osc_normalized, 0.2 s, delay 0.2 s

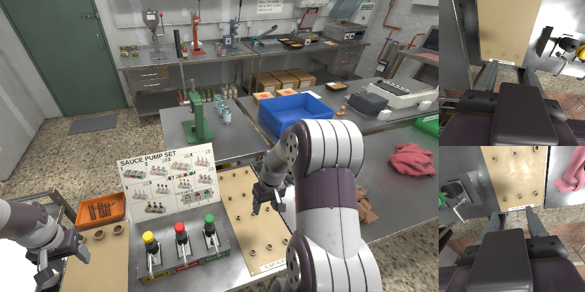R 371 -293 1065, -1 0 -100, 2 -100 0, 58. L 361 310 1071, 0 0 -100, 2 -100 0, 58. Base. Camera 23 -24 1696, 73 -21 -65, -28 -96 0

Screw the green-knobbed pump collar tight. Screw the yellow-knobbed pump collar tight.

done
